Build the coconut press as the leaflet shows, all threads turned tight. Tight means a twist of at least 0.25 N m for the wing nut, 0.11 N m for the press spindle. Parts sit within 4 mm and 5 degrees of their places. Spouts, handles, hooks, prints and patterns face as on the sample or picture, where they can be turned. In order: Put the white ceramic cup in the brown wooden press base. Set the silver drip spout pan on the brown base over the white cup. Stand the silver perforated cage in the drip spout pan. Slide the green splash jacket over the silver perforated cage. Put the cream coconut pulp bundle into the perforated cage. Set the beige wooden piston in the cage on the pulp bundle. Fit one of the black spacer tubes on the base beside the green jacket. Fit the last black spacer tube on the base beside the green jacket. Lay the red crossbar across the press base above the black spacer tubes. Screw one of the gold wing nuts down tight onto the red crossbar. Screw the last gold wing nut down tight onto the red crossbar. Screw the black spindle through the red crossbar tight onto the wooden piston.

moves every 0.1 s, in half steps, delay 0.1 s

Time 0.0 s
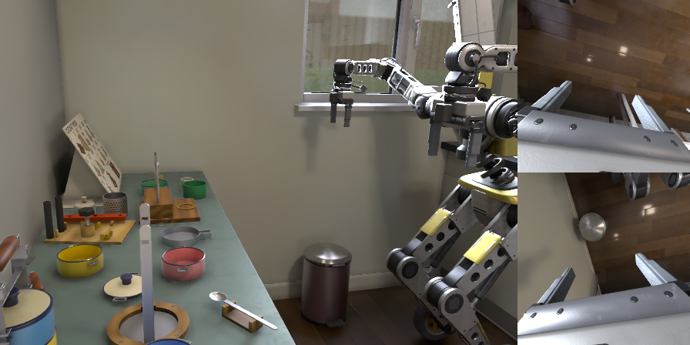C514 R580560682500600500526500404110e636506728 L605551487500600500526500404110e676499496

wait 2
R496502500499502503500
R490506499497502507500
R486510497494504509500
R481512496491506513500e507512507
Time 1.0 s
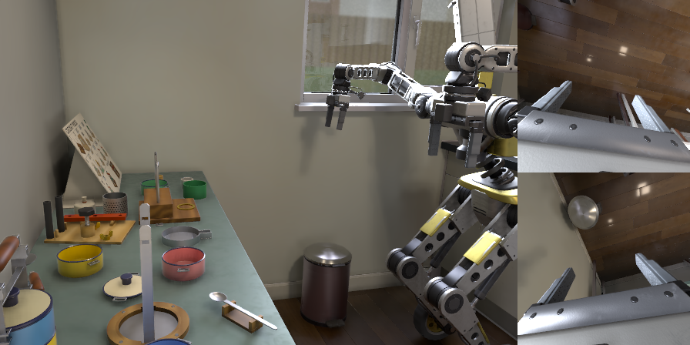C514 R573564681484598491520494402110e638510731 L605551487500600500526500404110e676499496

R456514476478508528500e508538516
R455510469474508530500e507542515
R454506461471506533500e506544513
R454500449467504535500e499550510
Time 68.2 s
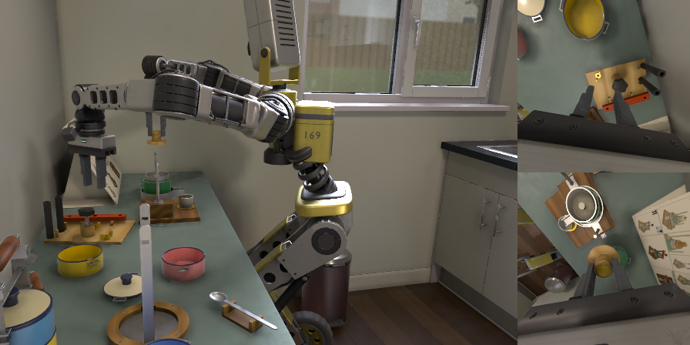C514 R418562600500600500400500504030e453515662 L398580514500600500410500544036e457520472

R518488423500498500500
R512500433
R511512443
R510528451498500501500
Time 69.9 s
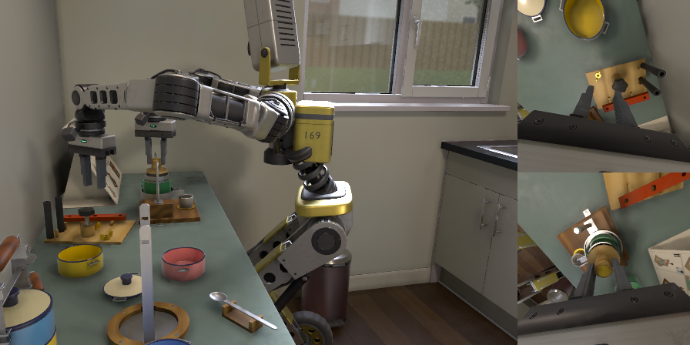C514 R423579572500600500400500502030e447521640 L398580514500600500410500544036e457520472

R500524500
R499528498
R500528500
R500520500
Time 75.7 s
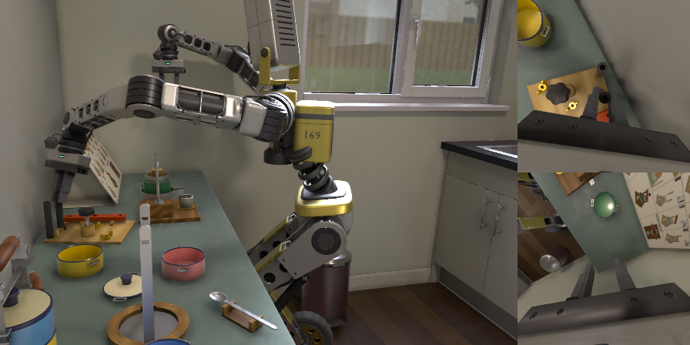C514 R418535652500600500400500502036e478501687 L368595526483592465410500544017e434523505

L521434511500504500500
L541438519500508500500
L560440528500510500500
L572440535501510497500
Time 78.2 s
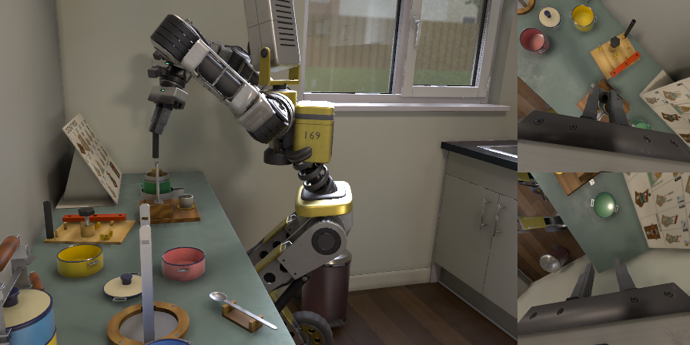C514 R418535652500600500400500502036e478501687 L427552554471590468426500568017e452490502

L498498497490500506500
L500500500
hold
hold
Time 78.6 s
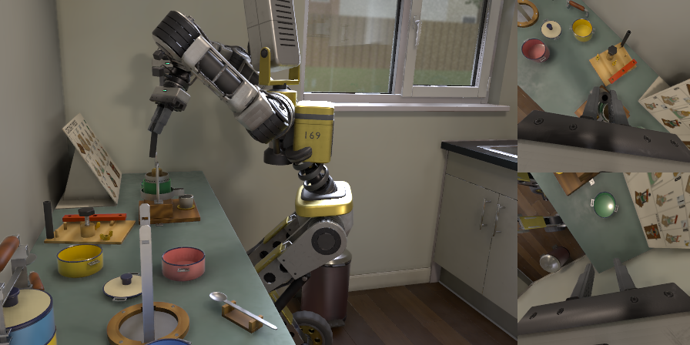C514 R418535652500600500400500502036e478501687 L426551554464585461427501568017e452489505

L500508500
L500518500
L500524500
L500524500
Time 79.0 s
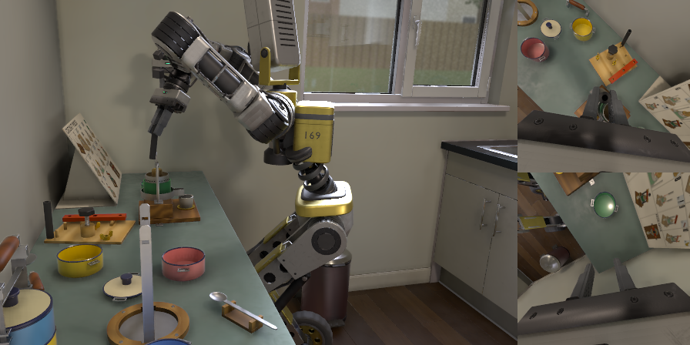C514 R418535652500600500400500502036e478501687 L426553554465585461427501568017e451489505

L500524500
L500522500
L500514500
L500508500
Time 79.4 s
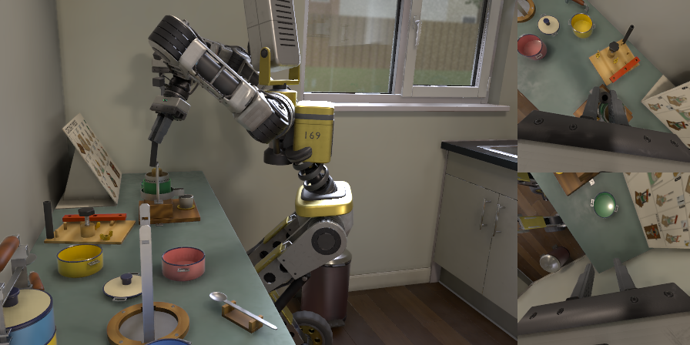C514 R418535652500600500400500502036e478501687 L426558554465585461427501568017e449491506

hold
hold
hold
L501514502
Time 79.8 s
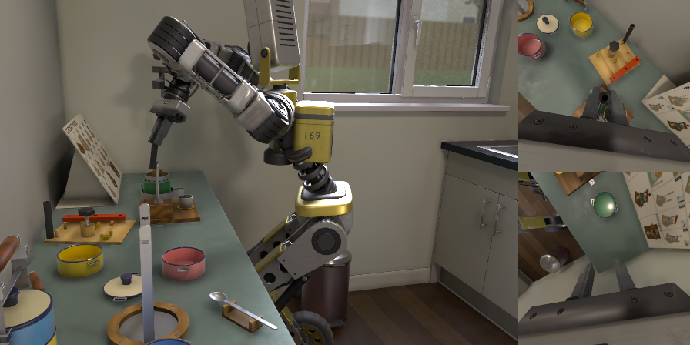C514 R418535652500600500400500502036e478501687 L426559554464585461427501568017e449491506

L501532502
L501556502502500499500
L501572502e476524515
L502582503e472528520
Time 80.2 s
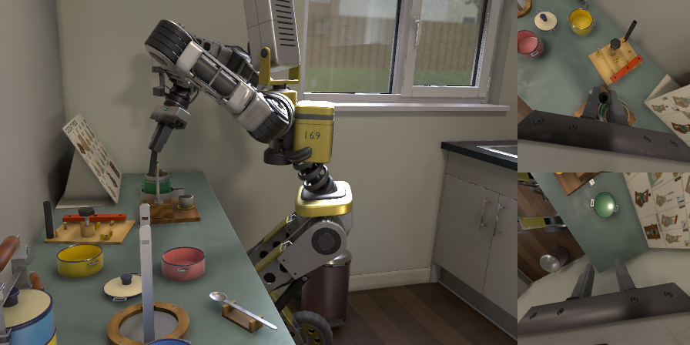C514 R418535652500600500400500502036e478501687 L426564554464584460427501568018e446494508

L502578503e472532520
L505566504
L506546506
L505524504502500499504
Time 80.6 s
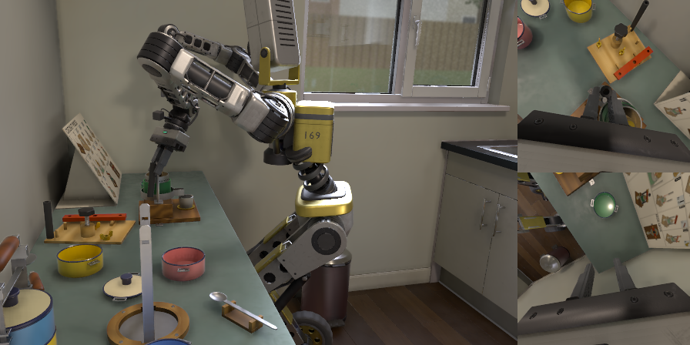C514 R418535652500600500400500502036e478501687 L426582553464585461426500568016e441500512

L504510502
L504504502
hold
hold
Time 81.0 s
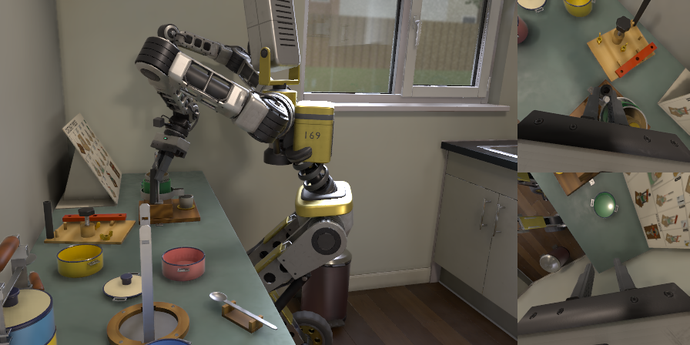C514 R418535652500600500400500502036e478501687 L426585554465585461426500568016e440502513

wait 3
L503502501
L503506501
L501506502
hold
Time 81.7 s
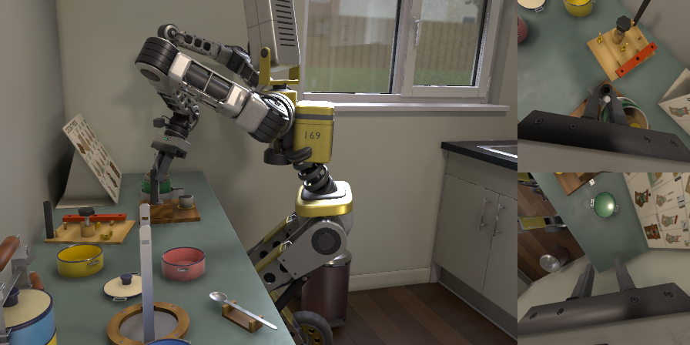C514 R418535652500600500400500502036e478501687 L426585554464585461426500568016e439502513

hold
L501506502500502500522
hold
L500504500
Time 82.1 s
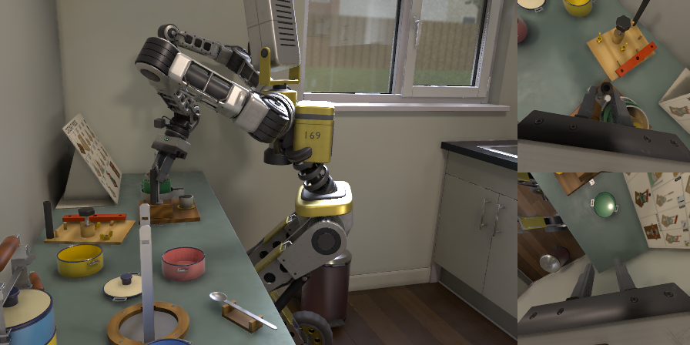C514 R418535652500600500400500502036e478501687 L426586554464585461427500568027e439502513

hold
L500492500
L500476500
L500458500
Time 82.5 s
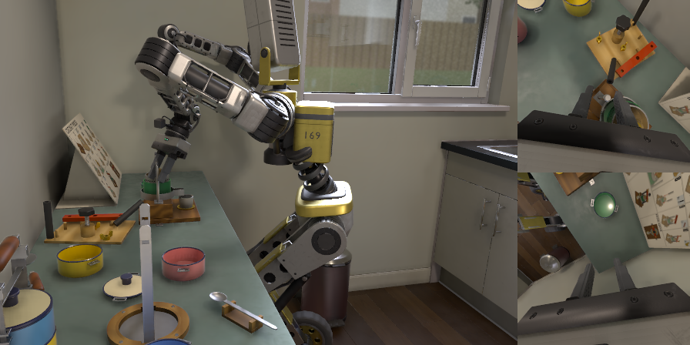C514 R418535652500600500400500502036e478501687 L426585554464585461427500568038e439502513

L500444500
L489444493500504500500
L472458482500510500500
L451476467499514503500
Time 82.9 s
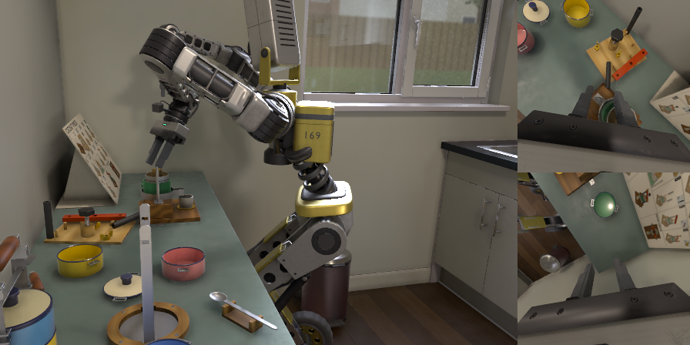C514 R418535652500600500400500502036e478501687 L424574553463585462429500570038e443498509

L429488455500520504500e521508440
L416498446499524506500
L412504442497526507500
L409510442497526507500e516544435
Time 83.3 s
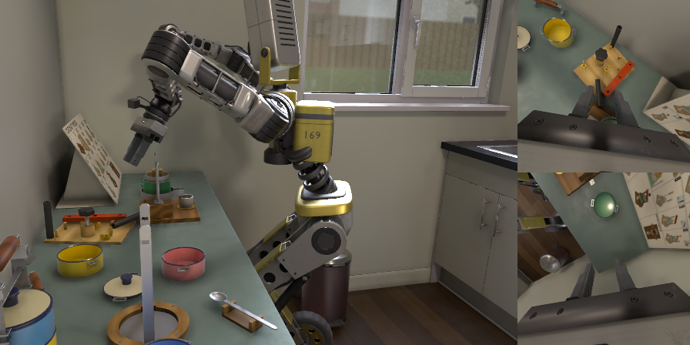C514 R418535652500600500400500502036e478501687 L409572543455584468440499580038e448499496

L409512442498526508500e515552438
L411512441496524509500e513558442
L411512441496524509500e512554452
L410516443495524510500
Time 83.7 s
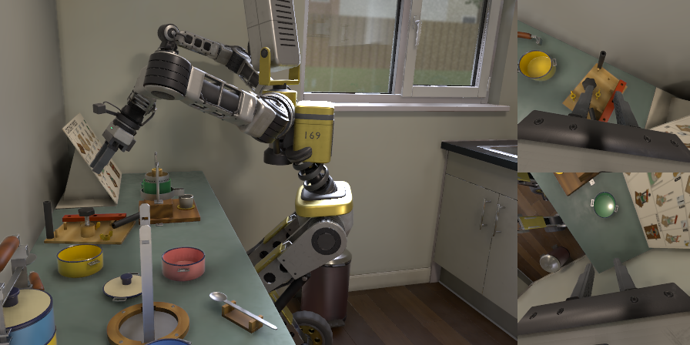C514 R418535652500600500400500502036e478501687 L389574530445580476456497590038e451510483

L410518443495526510500e509542473
L418522448494524509500e505546478
L431528454494520509500e502538485
L450532470495516508500e498524494
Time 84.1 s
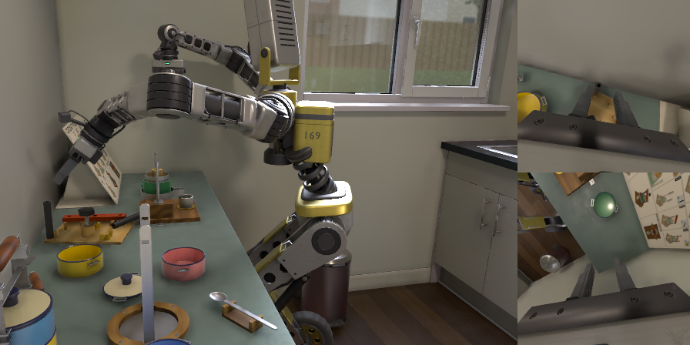C514 R418535652500600500400500502036e478501687 L372578519438576482471499596038e453519476

L473534487499510506500
L489528497499504503500
L496516500
hold
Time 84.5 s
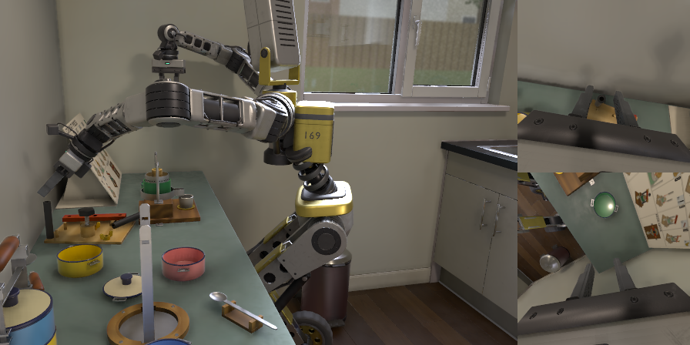C514 R418535652500600500400500502036e478501687 L365585515434573486479500598038e452524476

L500502500
hold
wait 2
L501510502
L501524502
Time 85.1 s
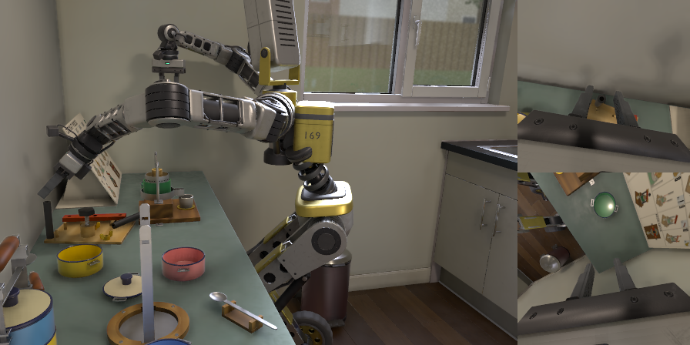C514 R418535652500600500400500502036e478501687 L365585515434573486479500598038e452524476

L500540500500502500500
L500548500
L500542500
L500530500
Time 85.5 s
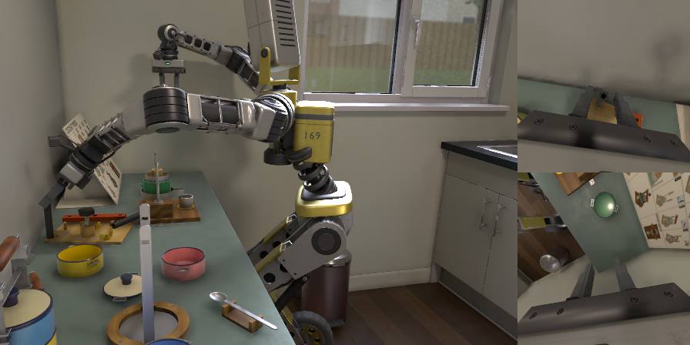C514 R418535652500600500400500502036e478501687 L365593515433573486480500598038e450527476

L500516500
L500508500
hold
hold
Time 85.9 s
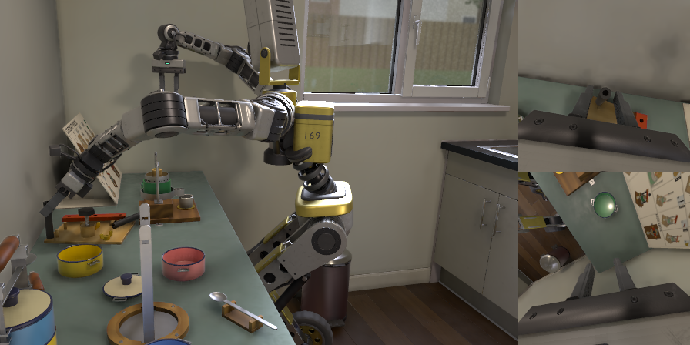C514 R418535652500600500400500502036e478501687 L365597515433573486480500598038e450529477

hold
L500500500500500500474
hold
hold
hold
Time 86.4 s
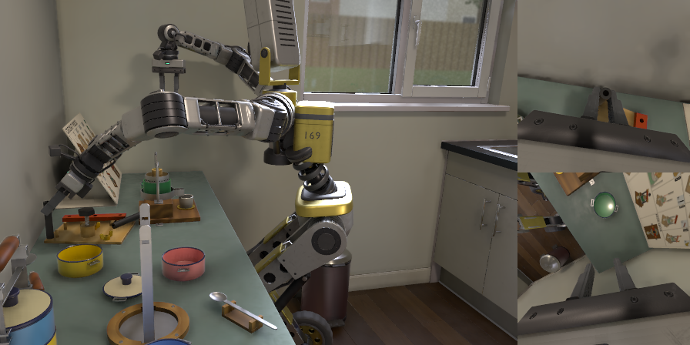C514 R418535652500600500400500502036e478501687 L365597515433573486480500598016e450529477

L500492500e499488503
L500480500500500500494
L501462502
L501444502
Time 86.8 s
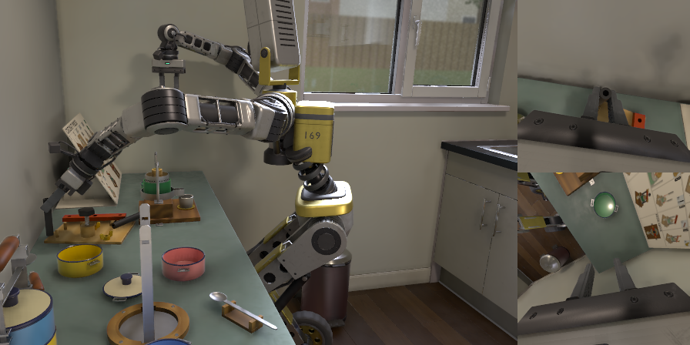C514 R418535652500600500400500502036e478501687 L365594515433573486480500598016e450527477

L506438510
L520442528
L534448547
L545448564e495468515
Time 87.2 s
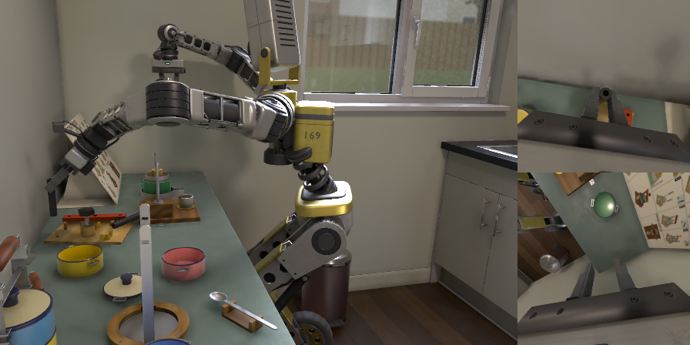C514 R418535652500600500400500502036e478501687 L368582519433573486480500598016e452523476

L551450574
L554454577
L555460579
L556460581e479464542
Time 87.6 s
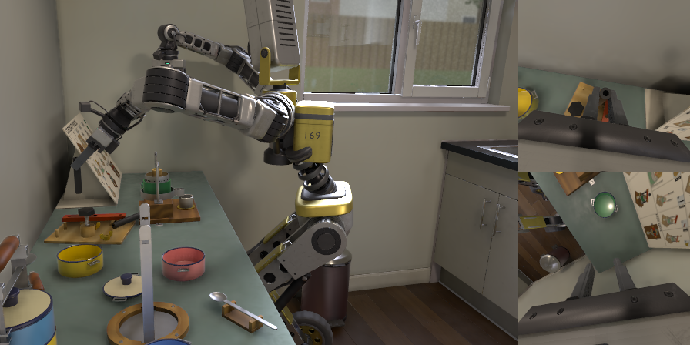C514 R418535652500600500400500502036e478501687 L379571535433573486480500598016e450517480

L556460581e479460549
L556460581e480460555
L556460581e481462559
L556460581e483462563
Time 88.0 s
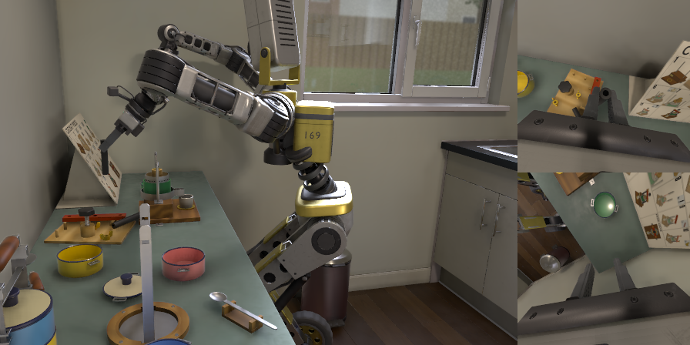C514 R418535652500600500400500502036e478501687 L392562553433573486480500598016e446509490

L556460581e486462568
L556460581e491462572
L556462581e496462576
L557464580
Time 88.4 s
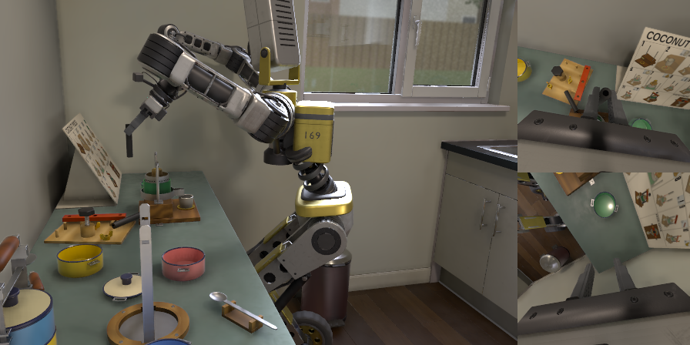C514 R418535652500600500400500502036e478501687 L405553570433573486480500598016e443500505

L551472574
L546484566
L533500548
L518512529
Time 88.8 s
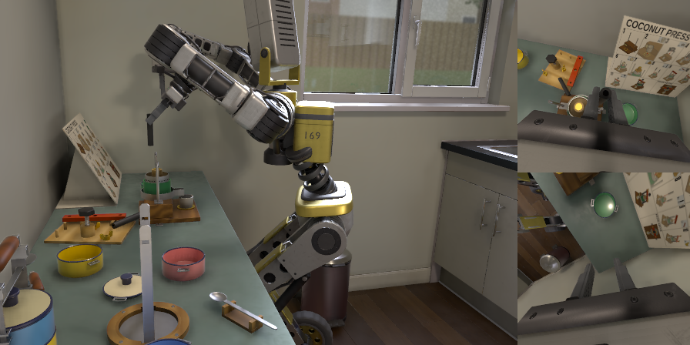C514 R418535652500600500400500502036e478501687 L416549586433573486480500598016e443494522

L509518514
L503512505
L500506500
hold
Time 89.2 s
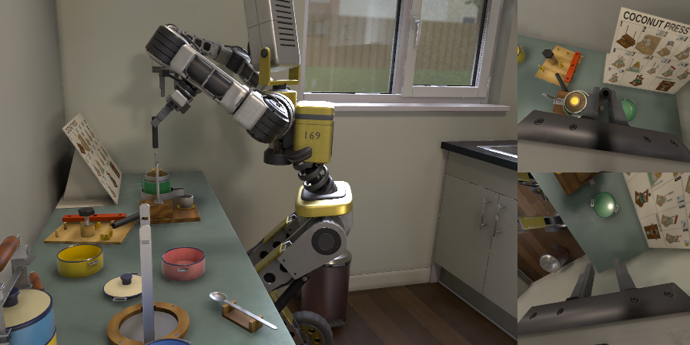C514 R418535652500600500400500502036e478501687 L417551588433573486480500598016e442495527

hold
hold
L500508500
L500516500
L500520500
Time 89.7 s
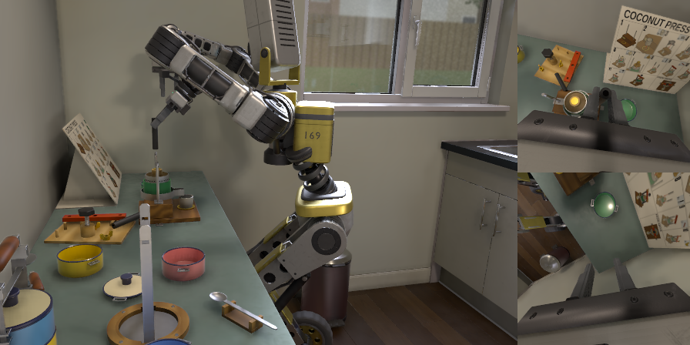C514 R418535652500600500400500502036e478501687 L417553588433573486480500598016e442495527

L500522500
L500522500
L500520500
L500514500
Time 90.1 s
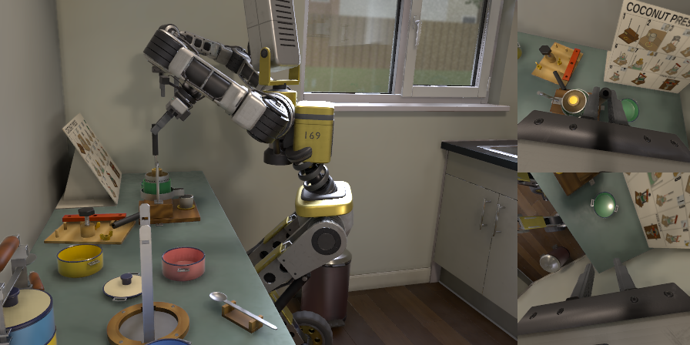C514 R418535652500600500400500502036e478501687 L417557588433573486480500598016e441497528

L500508500
hold
hold
hold
L500514500
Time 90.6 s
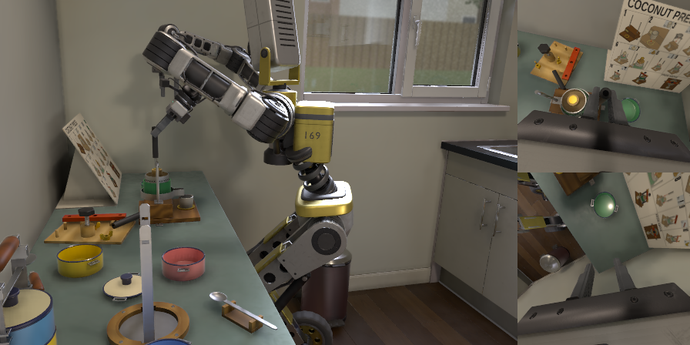C514 R418535652500600500400500502036e478501687 L417559588433573486480500598016e440498528

L500532500
L500556500
L500572500e485528521
L500580500e484532524
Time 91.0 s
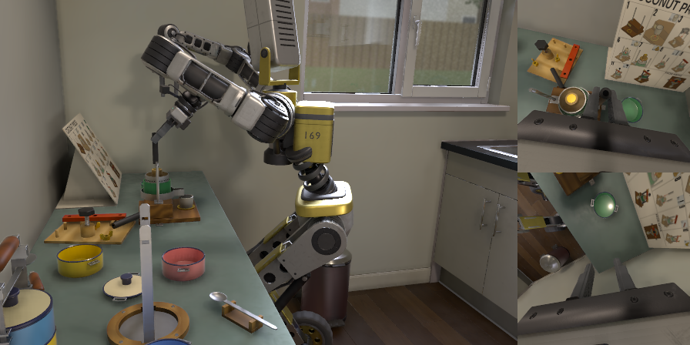C514 R418535652500600500400500502036e478501687 L417566588433573486480500598016e438501530

L502576499
L502560499
L500540500
L500522500
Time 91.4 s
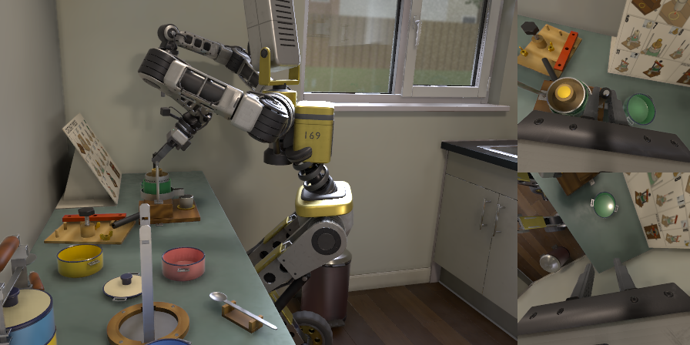C514 R418535652500600500400500502036e478501687 L417582588433573486480500598016e435508535

L500510500
hold
hold
L500502500500500500510
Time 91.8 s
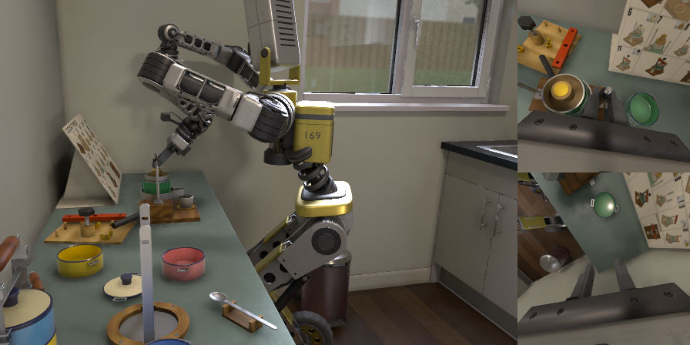C514 R418535652500600500400500502036e478501687 L417584588433573486480500598016e435510535

hold
hold
hold
L500492500
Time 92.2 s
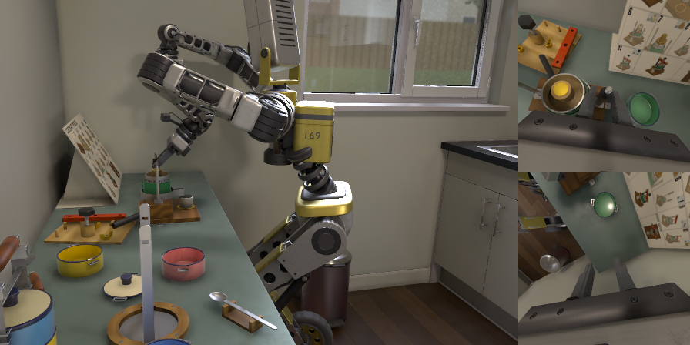C514 R418535652500600500400500502036e478501687 L417585588433573486480500598026e434510536

L500478500
L500456500
L500434500
L499426498503500498500
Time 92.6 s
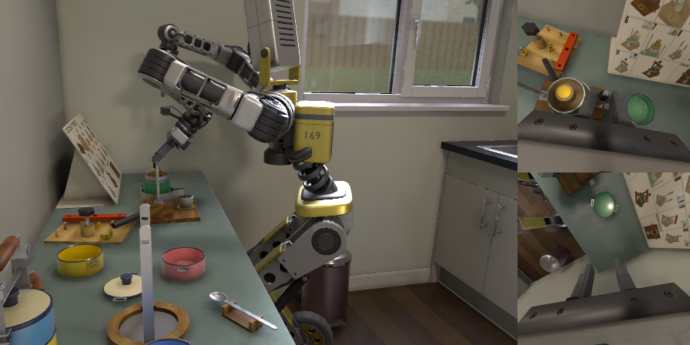C514 R418535652500600500400500502036e478501687 L417578588433573486480500598026e435508534

L500434496507496493500
L497454483511492488500e510480456
L491476468515490486500e508492441
L488498455516488485500
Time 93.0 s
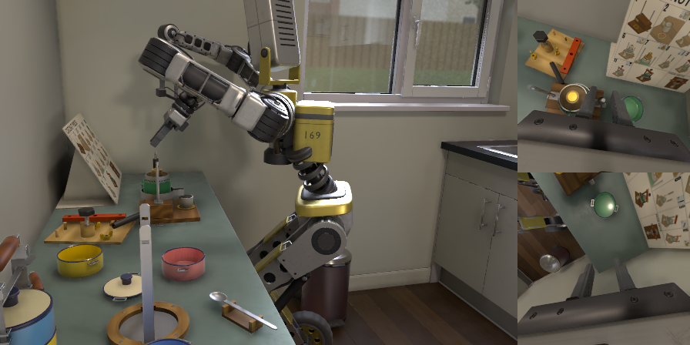C514 R418535652500600500400500502036e478501687 L417566587437577488477496597026e438502526

L487514449517488482500
L486524447518488479500
L487530449518486479500
L488532451516484480500
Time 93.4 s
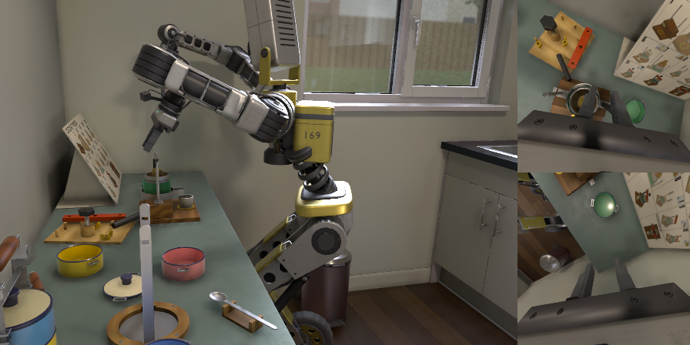C514 R418535652500600500400500502036e478501687 L414569575451587495466487593026e439506509

L488534451515484479500
L488536451515486479500
L489536453515486479500
L489534453515484479500
